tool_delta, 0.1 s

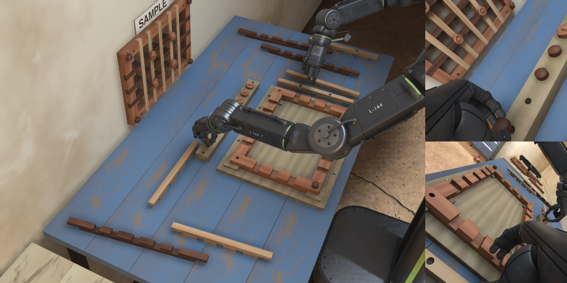R 367 1016 1336, 0 100 0, -46 0 -89, 39, tips 12 14 105, 20 65 105, 5 65 105, -8 34 56, -18 33 50. L -2 1047 1053, 0 100 0, 67 0 -74, 13, tips 13 -26 104, 20 -52 105, 5 -51 105, -8 -34 52, -17 -33 47. Base. Camera 1102, 1 71 71, 100 -1 0

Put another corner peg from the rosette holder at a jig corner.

R500500500500500500501t500500500i500500500m500500500r500500500l500500500 L504516462500500504487t501492498i499505499m500504499r500500499l500500499 B500500500
